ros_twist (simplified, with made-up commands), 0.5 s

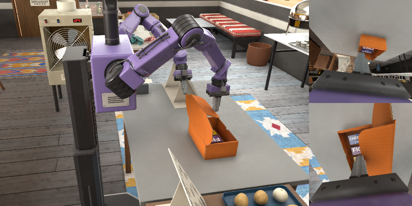R 495 -91 224, 0 0 -100, -100 -4 0, 0. L 419 169 196, 2 -65 -76, 100 4 0, 0. Base. Camera 6 -1208 842, 15 88 -45, 99 -17 1

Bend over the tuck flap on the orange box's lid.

right_twist: {linear: {x: 0.017, y: 0.000, z: 0.038}, angular: {x: 0.00, y: 0.00, z: 0.00}}
right_gripper: {position: 0.000}
left_twist: {linear: {x: 0.000, y: 0.000, z: 0.000}, angular: {x: 0.00, y: 0.00, z: 0.00}}
left_gripper: {position: 0.000}
cmd_vel: {linear: {x: 0.000, y: 0.000}, angular: {z: 0.000}}
